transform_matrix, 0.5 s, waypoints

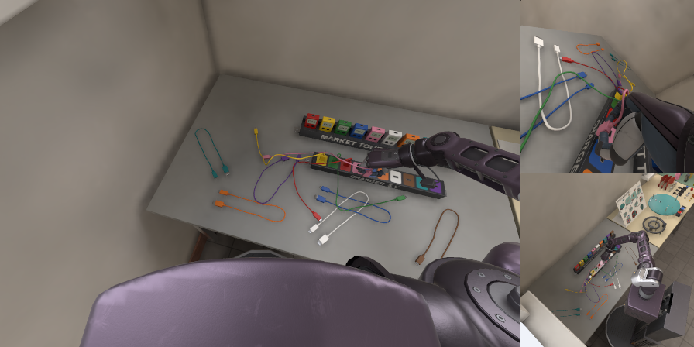R 411 -337 851, 5 4 -100, 26 96 5, 7, tips 14 25 91, 15 50 92, 5 38 54, -8 36 48, -18 34 44. Base. Head 0 63. Camera 114 -4 1433, 45 0 -89, 0 -100 0
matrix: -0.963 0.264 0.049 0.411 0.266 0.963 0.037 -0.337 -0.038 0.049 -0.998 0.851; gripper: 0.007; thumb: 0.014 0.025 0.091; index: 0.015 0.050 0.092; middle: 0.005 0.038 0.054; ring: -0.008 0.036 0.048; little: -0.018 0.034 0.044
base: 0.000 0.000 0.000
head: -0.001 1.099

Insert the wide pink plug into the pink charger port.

matrix: -0.964 0.267 0.016 0.444 0.267 0.962 0.051 -0.324 -0.001 0.053 -0.999 0.859; gripper: 0.000; thumb: 0.015 0.035 0.086; index: 0.017 0.039 0.087; middle: 0.005 0.038 0.053; ring: -0.008 0.036 0.047
head: 0.002 1.098
